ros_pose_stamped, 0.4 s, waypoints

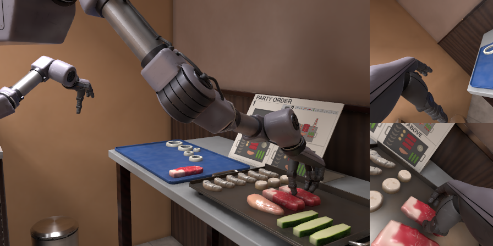R 411 -639 903, 0 0 -100, 85 -53 0, 45, tips 14 18 123, 23 78 125, 5 78 125, -11 40 66, -27 37 59. L 514 235 1088, 39 28 -88, -86 -23 -45, 96, tips 15 12 123, 26 -105 124, 5 -106 125, -16 -106 122, -40 -102 103. Base. Camera -604 -781 1261, 88 44 -17, 45 -89 0
right_pose: {position: {x: 0.4113, y: -0.6394, z: 0.9031}, orientation: {x: 0.874, y: 0.486, z: -0.003, w: 0.000}}
right_gripper: {position: 0.0447}
right_thumb: {thumb_x: 0.0143, thumb_y: 0.0183, thumb_z: 0.1232}
right_index: {index_x: 0.0233, index_y: 0.0780, index_z: 0.1251}
right_middle: {middle_x: 0.0050, middle_y: 0.0779, middle_z: 0.1252}
right_ring: {ring_x: -0.0113, ring_y: 0.0399, ring_z: 0.0655}
right_little: {little_x: -0.0270, little_y: 0.0372, little_z: 0.0588}
left_pose: {position: {x: 0.5144, y: 0.2349, z: 1.0876}, orientation: {x: -0.780, y: 0.575, z: -0.077, w: 0.234}}
left_gripper: {position: 0.0960}
left_thumb: {thumb_x: 0.0150, thumb_y: 0.0120, thumb_z: 0.1231}
left_index: {index_x: 0.0259, index_y: -0.1054, index_z: 0.1244}
left_middle: {middle_x: 0.0050, middle_y: -0.1062, middle_z: 0.1253}
left_ring: {ring_x: -0.0161, ring_y: -0.1063, ring_z: 0.1217}
left_little: {little_x: -0.0397, little_y: -0.1020, little_z: 0.1032}
base: {forward: 0.0000, left: 0.0000, turn_left: 0.000}

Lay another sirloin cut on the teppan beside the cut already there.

right_pose: {position: {x: 0.4074, y: -0.6361, z: 0.8982}, orientation: {x: 0.874, y: 0.485, z: -0.001, w: 0.001}}
right_gripper: {position: 0.0528}
right_thumb: {thumb_x: 0.0155, thumb_y: 0.0097, thumb_z: 0.1254}
right_index: {index_x: 0.0237, index_y: 0.0776, index_z: 0.1249}
right_middle: {middle_x: 0.0050, middle_y: 0.0779, middle_z: 0.1251}
right_ring: {ring_x: -0.0116, ring_y: 0.0399, ring_z: 0.0654}
right_little: {little_x: -0.0265, little_y: 0.0373, little_z: 0.0590}
left_pose: {position: {x: 0.5135, y: 0.2364, z: 1.0879}, orientation: {x: -0.780, y: 0.575, z: -0.076, w: 0.235}}
base: {forward: 0.0000, left: -0.0001, turn_left: 0.000}
